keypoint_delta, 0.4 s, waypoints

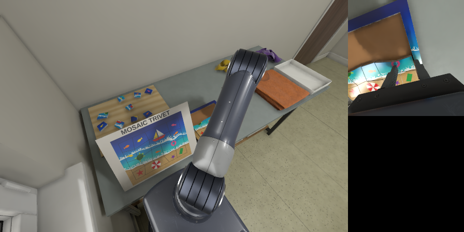R 311 753 586, 0 100 0, 87 0 49, 47. Base. Head -29 53. Camera 1590, 0 80 60, 100 0 0

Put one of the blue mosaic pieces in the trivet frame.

R500489501497499497505499502 B500500500
